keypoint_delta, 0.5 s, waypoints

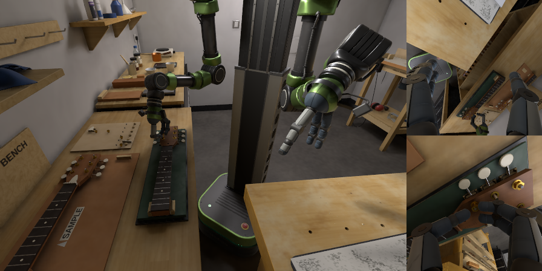R -190 496 737, 13 99 4, 31 -7 95, 12, tips 0 -15 129, 12 15 131, -12 14 131. L 226 283 378, -24 96 -17, -78 -29 -56, 126, tips 0 75 145, 12 -74 147, -12 -74 147. Base. Camera 557, -1 56 83, 100 2 0

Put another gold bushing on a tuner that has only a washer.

R508501492481501526460498520t500501499i500500500m500500500 L500500500 B500500500
